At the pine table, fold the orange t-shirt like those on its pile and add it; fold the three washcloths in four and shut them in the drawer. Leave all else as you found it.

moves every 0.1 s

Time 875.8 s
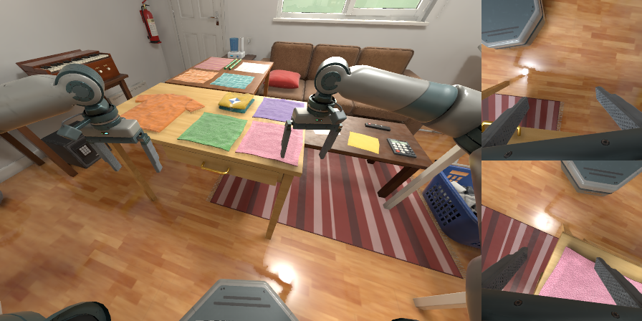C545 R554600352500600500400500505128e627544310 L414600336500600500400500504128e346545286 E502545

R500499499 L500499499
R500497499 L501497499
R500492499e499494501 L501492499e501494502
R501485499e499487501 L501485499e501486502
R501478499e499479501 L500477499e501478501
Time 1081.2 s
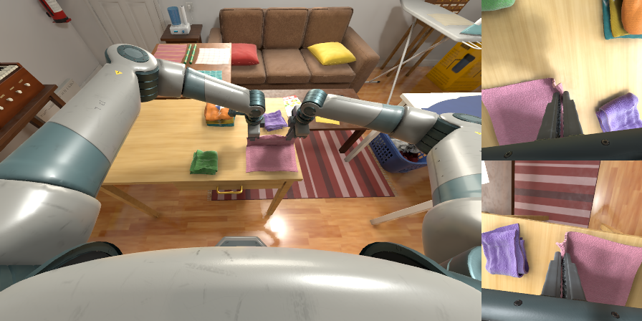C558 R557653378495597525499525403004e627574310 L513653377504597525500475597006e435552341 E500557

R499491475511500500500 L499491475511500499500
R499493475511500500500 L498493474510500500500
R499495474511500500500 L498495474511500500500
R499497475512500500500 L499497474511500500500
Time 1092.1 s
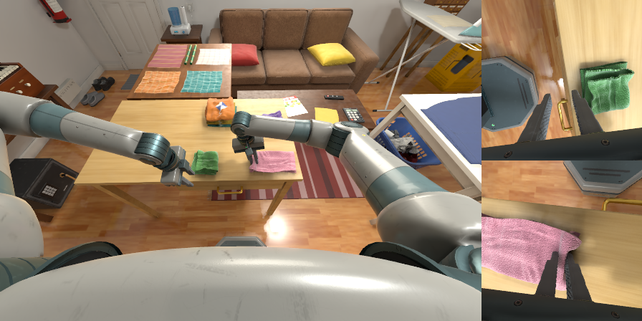C558 R516669352525597500403525501014e580596327 L447652321511598514500486599039e363550310 E500557

R505500499500500498493
hold
R503501500500500500503
hold
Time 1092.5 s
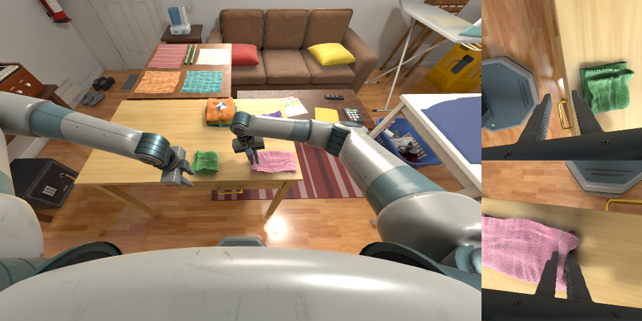C558 R517669352526597500403526500015e580595327 L447652321511598514500486599039e363550310 E500557

hold
R501499499
hold
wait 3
R501501499500500500493
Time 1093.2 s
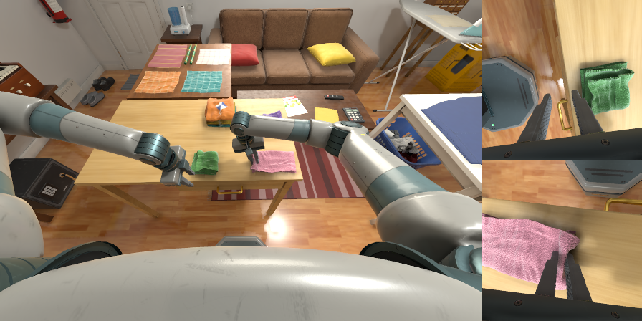C558 R517668352526597500403526500015e580595327 L447652321511598514500486599039e363550310 E500557

R502502499500500500493
R502502499500500500495
R502502499500500500495
hold
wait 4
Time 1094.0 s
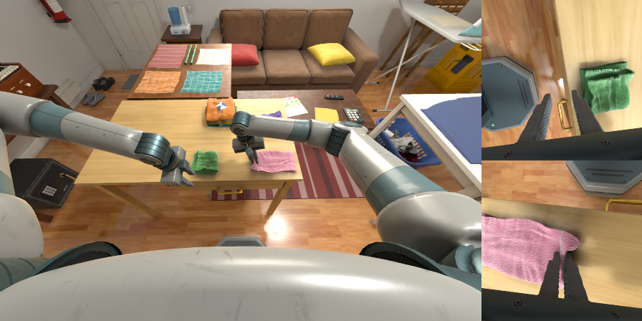C557 R517668352526597500403526500008e580595327 L447652321511598514500486599039e363550310 E500557

R502499499500500503500
R503495499500500506500
R505492499500500508500
R506490499500500509500
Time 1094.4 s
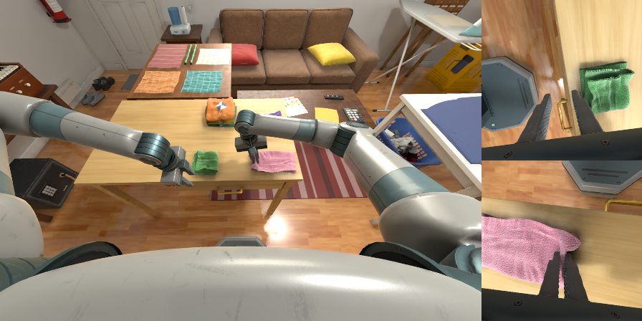C558 R518667352520598500402520500008e584595326 L447652320511598514500486599039e363550310 E500557

R506488499500500510500
R507487499500501511500
R508486500500501512500
R510486499500500512500
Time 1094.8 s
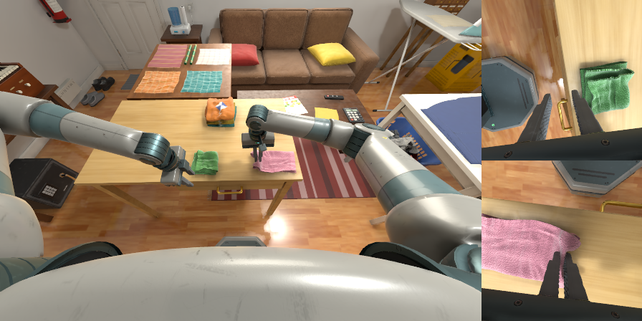C558 R520663352509600500400509501008e593594323 L447652320511598514500486599039e363550310 E500557

R512486499500500513500
R514487499500500513500
R515487499500500513500
R516487499500500514500
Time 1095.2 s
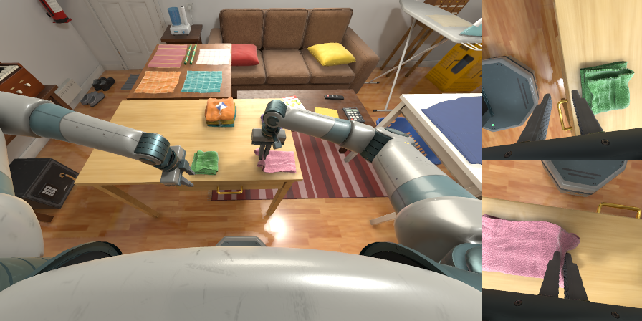C558 R524658352493600500400493500008e605594318 L447652320511598514500486599039e363550310 E500557

R518488499500500514500
R519489499500500515500
R520490499500500515500
R519491499500500514500
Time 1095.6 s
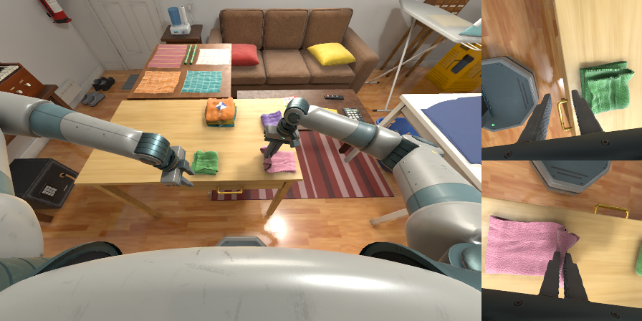C558 R530655352478598500402478500008e618593310 L447652320511598514500486599039e363550310 E500557

R514494499500500510500
hold
hold
hold
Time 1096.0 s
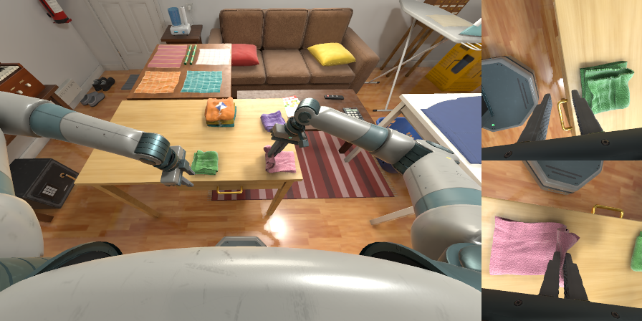C558 R533654352470595500405470500008e624593305 L447652321511598514500486599039e363550310 E500557

hold
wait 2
R501500498
hold
R501500499500500501500
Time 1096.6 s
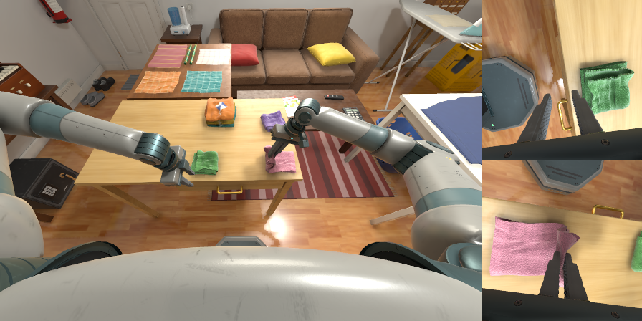C558 R534654352470595500405470500008e624593305 L447652321511598514500486599039e363550310 E500557

R500499499
hold
hold
R506497499500500505500
R513495499500500510500
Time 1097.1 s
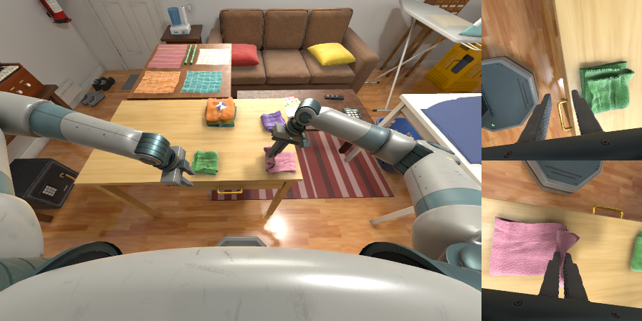C558 R534654352469595500405469500008e625593304 L447652321511598514500486599039e363550310 E500557

R519495499500500514500
R520496498500500515500
R520499498500500515500
R519500499500500515500e522499473
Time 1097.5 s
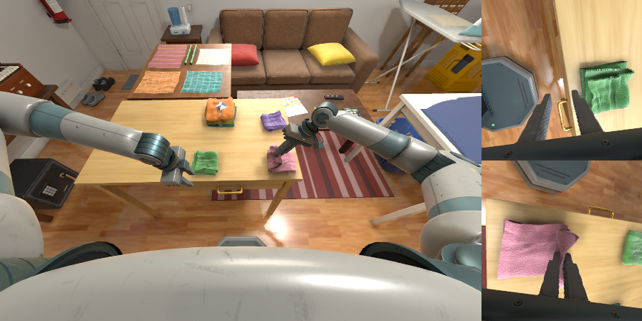C557 R540653352454589500411454500008e634593295 L447652321511598514500486599039e363550310 E500557

R518502500500500515500
R517503500500501514500
R516505500501501514500
R514506499501501513500
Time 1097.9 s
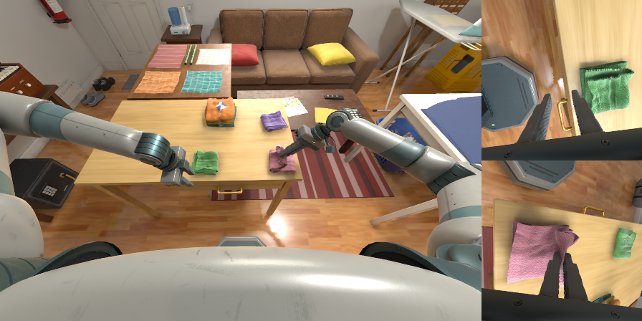C558 R546654352441581500419441501008e640593286 L447652321511598514500486599039e363550310 E500557

R513507499501500513500
R510507499500500513500
R509508499500500512500
R508508499500500511500
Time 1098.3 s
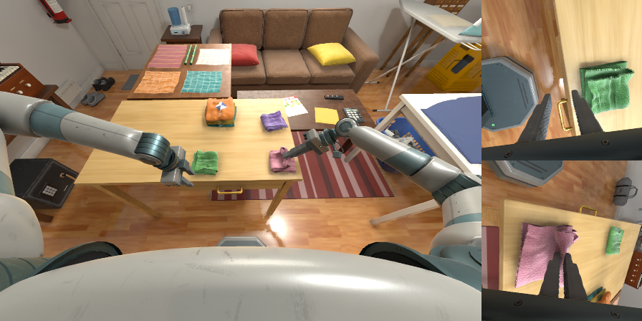C557 R551657352429570500430429500008e642596280 L447652321511598514500486599039e363550310 E500557

R507508499500500511500
R505508499500500510500
R503508499500500510500
R502507500501500508500
